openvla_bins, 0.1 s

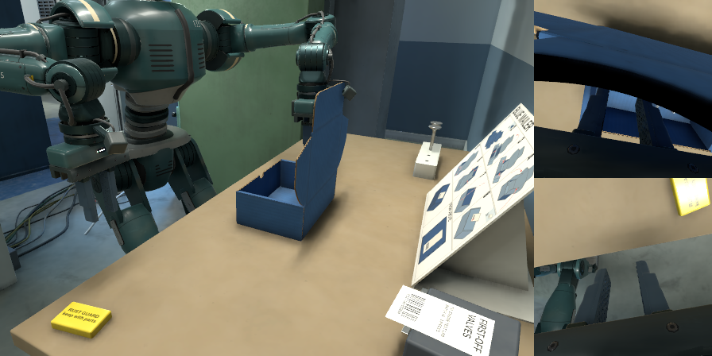R -278 52 606, -1 92 38, -43 34 -83, 30. L 106 -73 878, 2 93 36, -43 34 -84, 30. Base. Camera 1210, 2 -92 -39

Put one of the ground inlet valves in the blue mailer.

128 128 128 128 128 128 69 139 118 147 125 128 116 70 128 128 128
